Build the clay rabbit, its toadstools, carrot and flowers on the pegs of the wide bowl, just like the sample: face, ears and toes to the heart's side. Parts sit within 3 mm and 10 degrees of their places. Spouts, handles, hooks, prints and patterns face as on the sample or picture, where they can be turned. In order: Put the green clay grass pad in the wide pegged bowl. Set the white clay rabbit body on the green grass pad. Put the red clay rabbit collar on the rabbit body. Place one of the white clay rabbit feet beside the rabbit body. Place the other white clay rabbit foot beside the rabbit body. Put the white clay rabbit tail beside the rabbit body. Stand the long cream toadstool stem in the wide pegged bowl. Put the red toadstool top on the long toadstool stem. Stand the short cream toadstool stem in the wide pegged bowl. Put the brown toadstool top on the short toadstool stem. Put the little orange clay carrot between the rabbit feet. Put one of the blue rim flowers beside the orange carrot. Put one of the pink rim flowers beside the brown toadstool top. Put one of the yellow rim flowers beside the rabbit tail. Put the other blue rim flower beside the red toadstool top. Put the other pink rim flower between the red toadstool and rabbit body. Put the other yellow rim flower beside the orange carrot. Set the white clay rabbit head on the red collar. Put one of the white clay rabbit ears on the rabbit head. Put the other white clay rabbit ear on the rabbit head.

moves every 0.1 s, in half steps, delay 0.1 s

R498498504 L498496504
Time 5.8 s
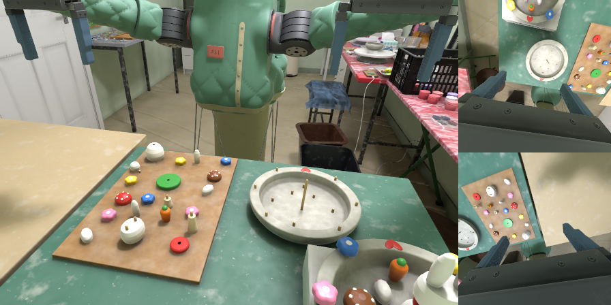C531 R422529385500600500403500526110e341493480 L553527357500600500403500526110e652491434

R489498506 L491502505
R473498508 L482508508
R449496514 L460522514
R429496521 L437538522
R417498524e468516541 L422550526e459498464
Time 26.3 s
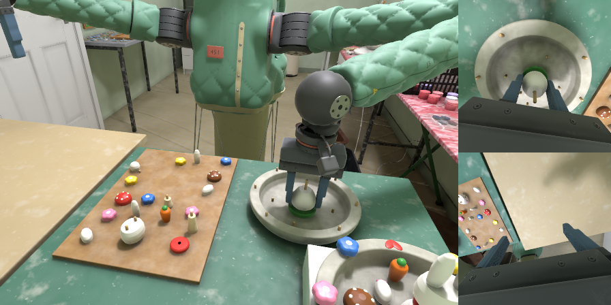C531 R386528395500600500403500526110e325500502 L536593364500600500403500526056e645508422

L501496503
L502484501
L500470500
L496448500
L490430498e486470497
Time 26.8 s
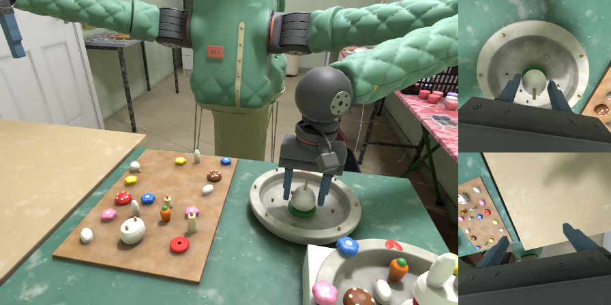C531 R386528394500600500403500526110e325500502 L536589364500600500403500526055e646507423

L477424493
L464432487500500500489
L447452481
L433472475
L420492469e412486447
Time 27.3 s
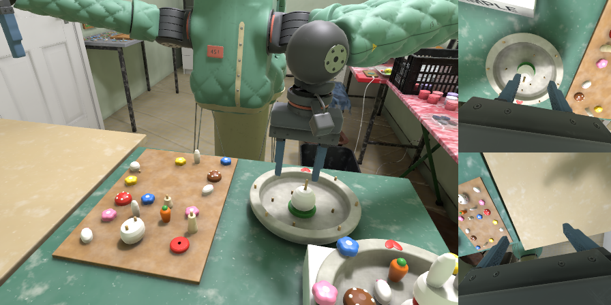C531 R386528395500600500403500526110e325500502 L526573360500600500403500526044e636499418

L412506466e402492443
L407514464e398500443
L407516464e397510445
L409518465e398514449
L409518465e394516452
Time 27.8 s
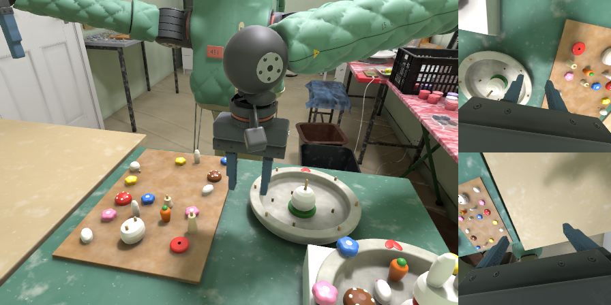C531 R386528394500600500403500526110e325499502 L502576350500600500403500526044e611498405

L410520465e395520457
L415524465e397528460
L430536471e410530467
L450546480
L476544490
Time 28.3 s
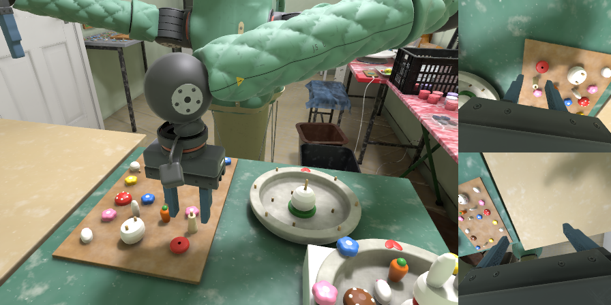C531 R386529395500600500403500526110e325499502 L480585341500600500403500525044e590502397

L493534497
L502516501
hold
hold
hold
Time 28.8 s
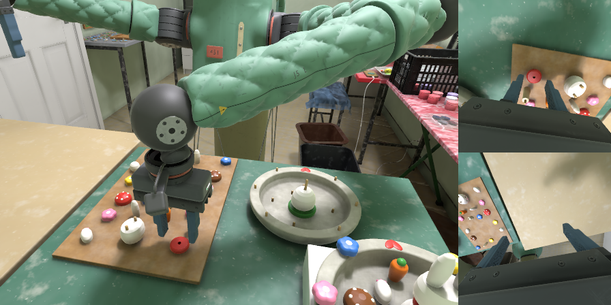C531 R386528395500600500403500526110e325499503 L477591340500600500403500526044e588505396

hold
hold
L504498500
hold
L504496502
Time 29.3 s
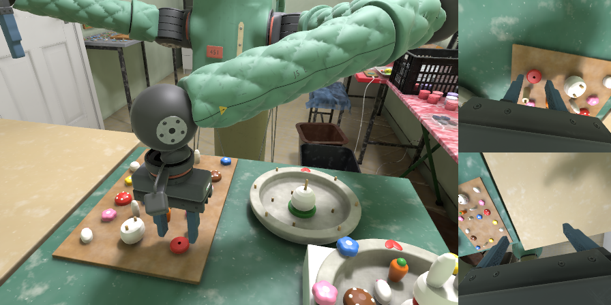C531 R386528395500600500403500526110e325499503 L477591340500600500403500526044e588505396

hold
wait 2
L502504501
L502512501
L502518501
L503518499
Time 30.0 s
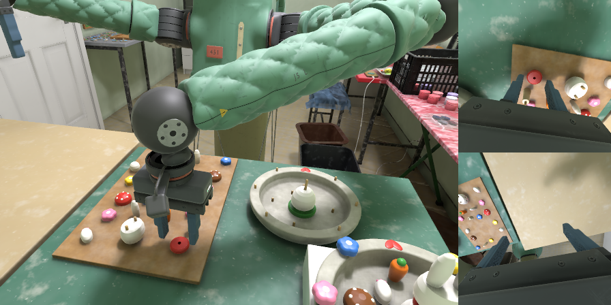C531 R386528395500600500403500526110e325499503 L477593340500600500403500526044e588507395

L502516501
L502510501
L501504503
hold
L502498501500500500482
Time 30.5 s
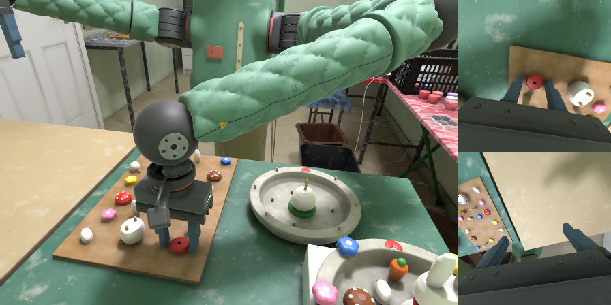C531 R386528395500600500403500526110e325499503 L477597340500600500403500526044e588508395

hold
hold
hold
L503494503
L503484503500500500493e484502496
